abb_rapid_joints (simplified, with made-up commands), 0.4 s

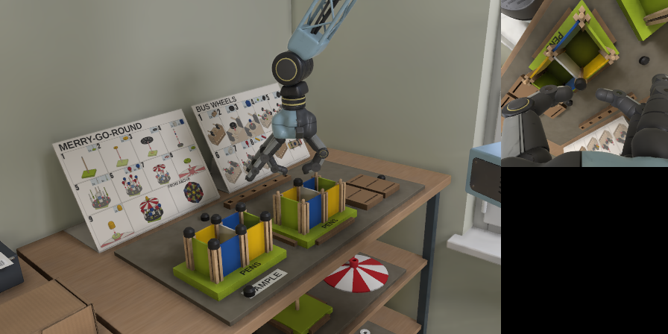R joints -15 45 14 101 -17 35 -28, 671 289 151, 1 0 -100, 39 92 0, 37, tips 0 -31 158, 30 118 162, 0 29 160, -30 117 164. Torso joints 619. Camera -377 848 627, 86 -36 -36, -40 -91 -5
MoveAbsJ [-15.4,45.3,13.6,101.4,-17.3,35.1,-27.6], v10, fine, tool0;
g_MoveTo 36.9;
Set_thumb [0.0,-31.4,157.6];
Set_index [30.3,118.3,162.4];
Set_middle [0.0,28.8,160.1];
Set_ring [-30.3,116.7,163.7];
Set_torso [618.8];

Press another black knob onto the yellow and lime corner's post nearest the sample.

MoveAbsJ [-22.2,49.0,12.2,91.9,-14.6,40.4,-18.9], v300, fine, tool0;
Set_thumb [0.0,-31.5,157.7];
Set_index [30.3,124.2,157.1];
Set_middle [0.0,29.0,159.9];
Set_ring [-30.3,123.8,157.3];
